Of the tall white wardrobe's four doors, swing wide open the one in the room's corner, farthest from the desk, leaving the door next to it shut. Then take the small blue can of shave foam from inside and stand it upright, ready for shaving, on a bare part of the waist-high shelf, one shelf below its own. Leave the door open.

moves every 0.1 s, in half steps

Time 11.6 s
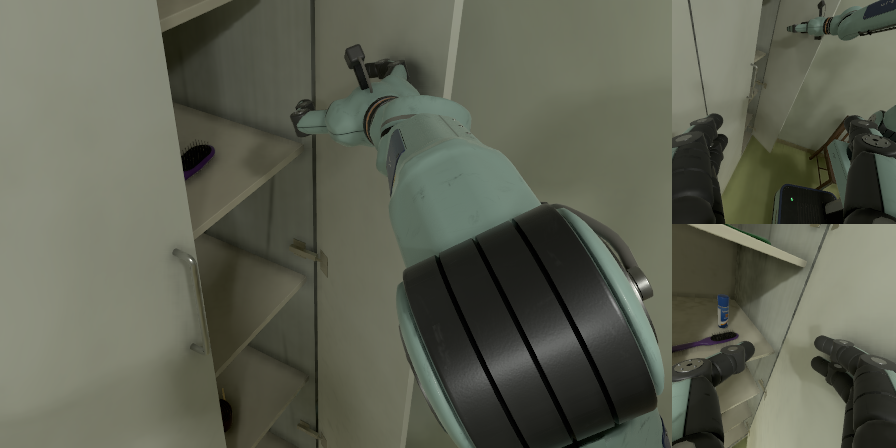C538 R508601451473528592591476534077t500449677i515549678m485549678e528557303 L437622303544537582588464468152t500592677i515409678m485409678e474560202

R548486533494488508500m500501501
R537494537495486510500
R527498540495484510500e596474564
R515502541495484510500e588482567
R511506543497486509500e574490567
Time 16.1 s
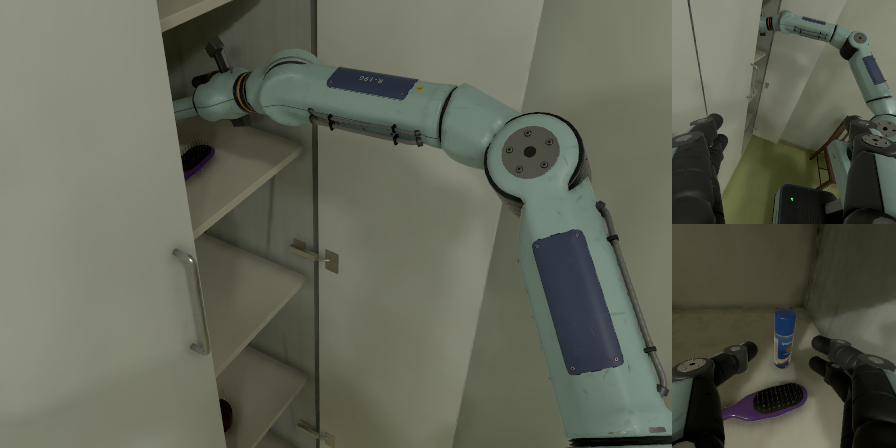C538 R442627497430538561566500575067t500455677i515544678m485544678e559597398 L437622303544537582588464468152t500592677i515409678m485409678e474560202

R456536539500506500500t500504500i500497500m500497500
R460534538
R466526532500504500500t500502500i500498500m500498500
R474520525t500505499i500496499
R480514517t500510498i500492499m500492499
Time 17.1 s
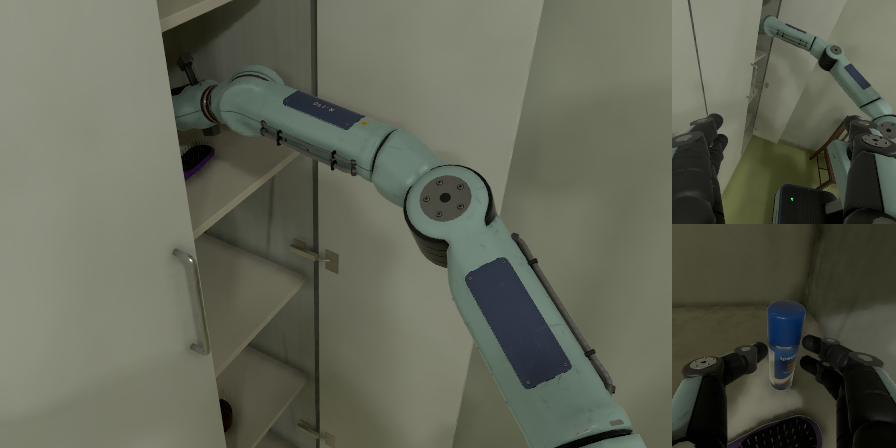C538 R430637508433538564569500572042t500468677i515532678m485532678e540616402 L437622303544537582588464468152t500592677i515409678m485409678e474560202

R502492499t500498500i500494500m500495500
R501476497i500494500m500495500
R505460494i500499500m500495500
R508456491m500495500
R508464493m500494500
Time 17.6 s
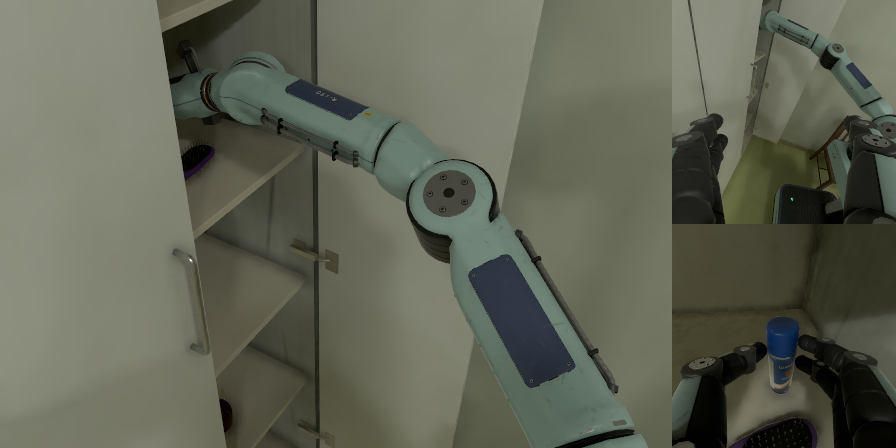C538 R431630507433538564569500572039t500466677i515528679m485526678e541613401 L437622303544537582588464468152t500592677i515409678m485409678e474560202

R505484496m500494500
Rm500494500
Rt500501500i500498500m500499500
Rt500508498i500493498m500494498
Rt500516495i500487496m500489495
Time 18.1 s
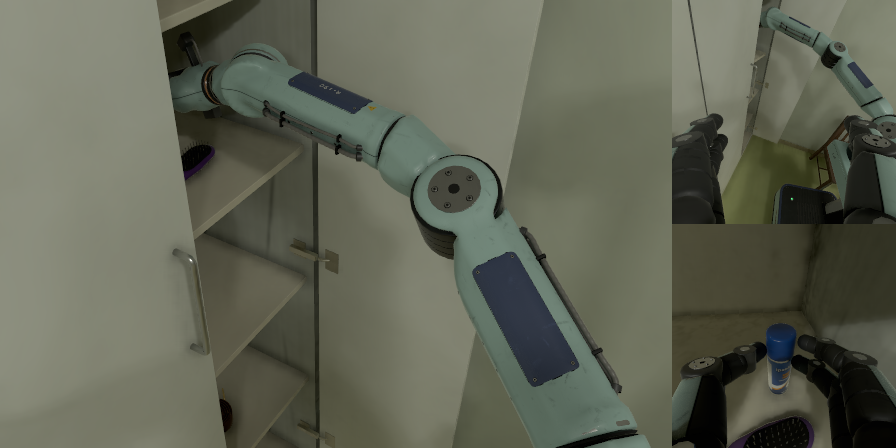C538 R431628506433538564569500572035t500467676i515526678m485521679e541612401 L437622303544537582588464468152t500592677i515409678m485409678e474560202

Rt500520494i500486495m500485494
hold
Rt500519494i500487496m500485495
Rt500510497i500493498m500492497
Rt500501500i500499500m500499500
Rt500499500i500501500m500501500
hold
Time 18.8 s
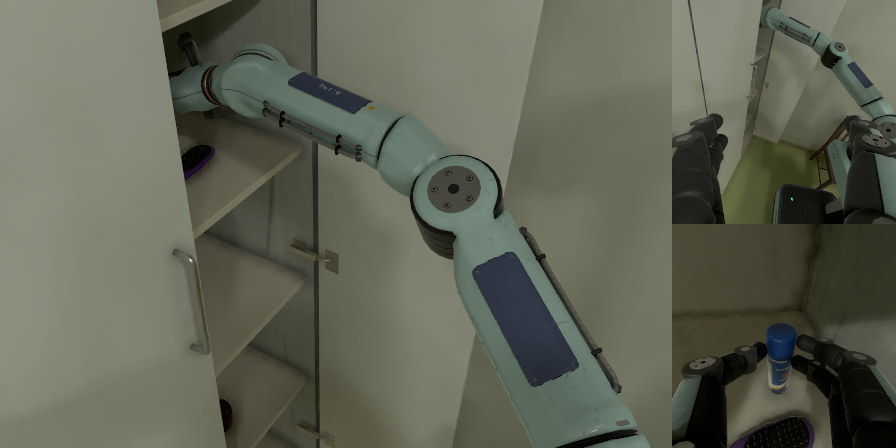C538 R431628506433538564569500572034t500466676i515525678m485521678e541612401 L437622303544537582588464468152t500592677i515409678m485409678e474560202

Rt500500499i500501500m500501500
Rt500499500i500501500m500501500
Rt500496500i500504500m500505500
Rt500491500i500510500m500512500
Rt500491500i500511500m500516500
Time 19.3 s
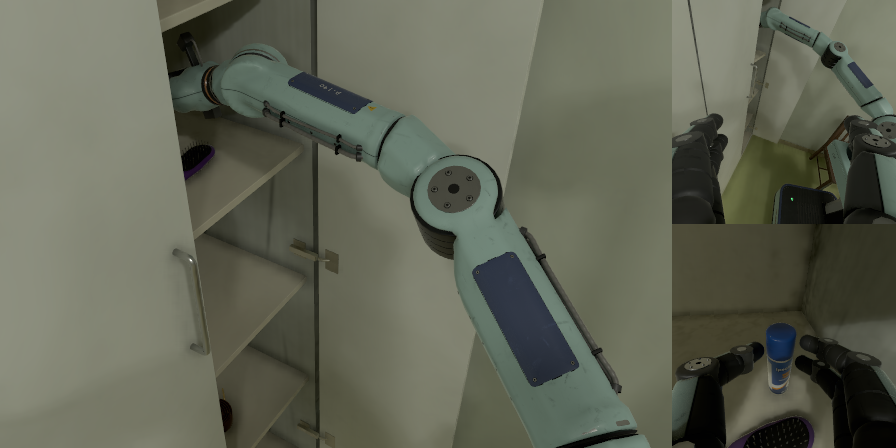C538 R431628506433538564569500572044t500462676i515530678m485526678e541612401 L437622303544537582588464468152t500592677i515409678m485409678e474560202

Rt500495500
hold
Rt500501501
R498506501t500502500i500501500
R492518502t500503500
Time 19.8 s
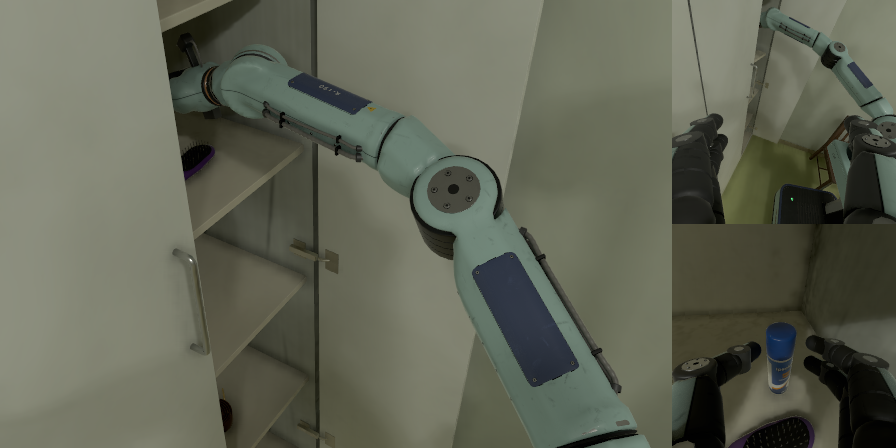C538 R431629507433538564569500572057t500458676i515538678m485539678e541612401 L437622303544537582588464468152t500592677i515409678m485409678e474560202

R489528504t500502500
R487534506
R491532505
R495526504
R496520501
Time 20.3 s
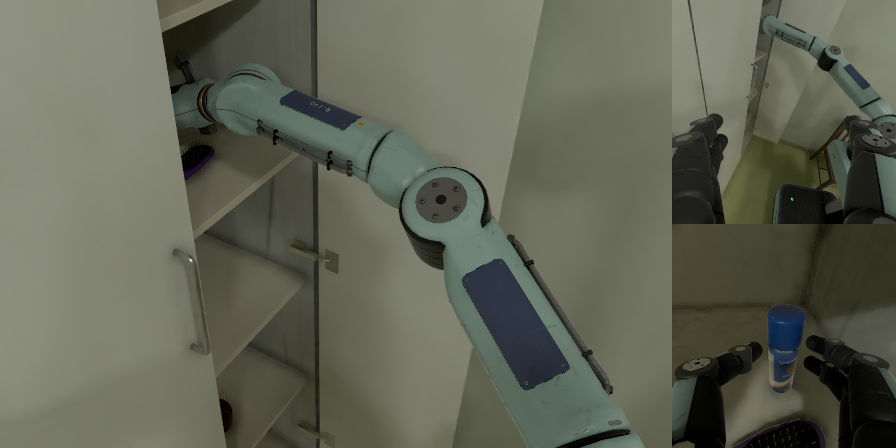C538 R429637508433538564569500572056t500460676i515538678m485539678e539616401 L437622303544537582588464468152t500592677i515409678m485409678e474560202

hold
hold
hold
Rt500503500i500497500m500497500
Rt500505500i500496500m500495500
Rt500505500i500496500m500495500
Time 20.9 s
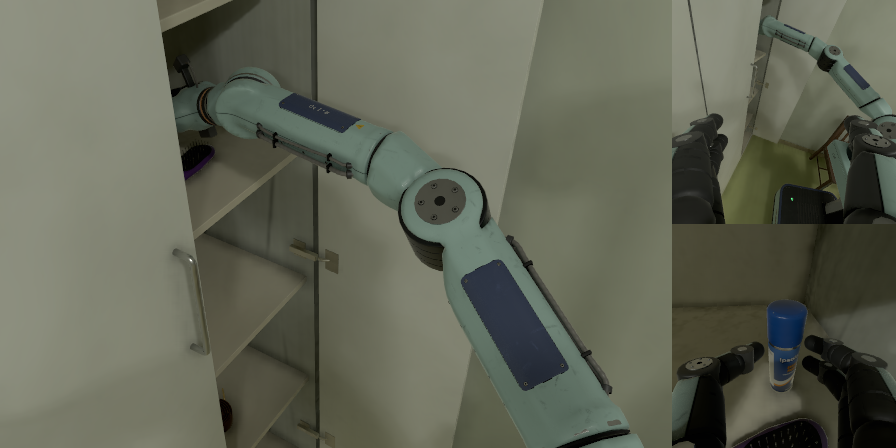C538 R428638508433538564569500572050t500463677i515535678m485535678e538617401 L437622303544537582588464468152t500592677i515409678m485409678e474560202

Rt500505500i500496500m500495500
Rt500505500i500496500m500495500
Rt500505500i500496500m500495500
Rt500505500i500496500m500495500
Rt500499500i500496500m500495500
